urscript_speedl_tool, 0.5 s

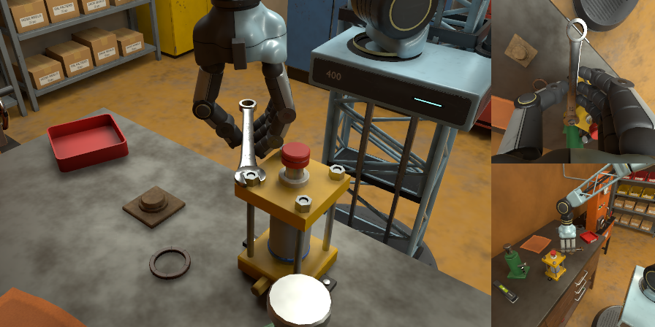R 3 329 535, 8 100 -1, 100 -8 1, 12, tips 0 -19 175, 30 16 178, 0 16 178, -30 16 178. Base. Camera 1398, 0 58 81, 100 0 0

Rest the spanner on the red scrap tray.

speedl(in_tool([0.053, 0.036, -0.027, 0.00, -0.01, 0.23]), a=5)
rq_move(254)
set_thumb([0.000, 0.000, 0.000])
set_index([0.000, 0.000, 0.000])
set_middle([0.000, 0.000, 0.000])
set_ring([0.000, -0.003, -0.003])
set_base([0.000, 0.000, -0.003])
